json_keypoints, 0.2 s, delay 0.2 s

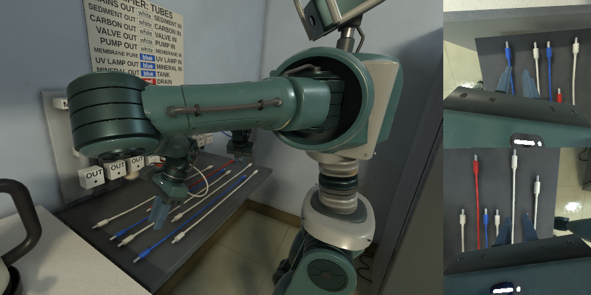R 368 -184 71, 10 -41 -91, -97 -23 0, 24. L 367 321 70, 15 36 -92, 94 -34 2, 24. Base. Camera -8 631 427, 49 -82 -30, -85 -52 4
{"right": {"points": [355.8, -134.5, 179.7, 389.1, -178.8, 71.0, 346.6, -188.9, 70.9]}, "left": {"points": [348.7, 277.5, 180.4, 387.7, 313.9, 70.8, 346.6, 328.6, 69.7]}, "base": [0.0, 0.0, 0.000]}

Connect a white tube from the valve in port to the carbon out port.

{"right": {"points": [396.6, -121.4, 146.9, 422.7, -169.8, 38.0, 379.2, -173.1, 37.8]}, "left": {"points": [392.3, 315.2, 148.1, 425.0, 359.0, 39.1, 382.2, 367.5, 38.4]}, "base": [0.2, 0.0, 0.000]}
